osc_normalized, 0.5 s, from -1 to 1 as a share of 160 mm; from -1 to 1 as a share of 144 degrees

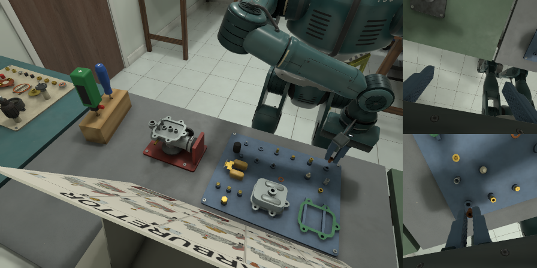R 367 68 58, 1 1 -100, -15 -99 -1, 11. L 331 366 308, 0 0 -100, 0 -100 0, 110. Base. Camera 861 -113 563, -63 -25 -73, -37 93 0

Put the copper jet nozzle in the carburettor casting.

[0.114, -0.544, 0.255, -0.002, -0.002, -0.117, 0.86, 0.000, 0.000, 0.000, 0.000, 0.000, 0.000, -1.00, 0.000, 0.000, 0.000]
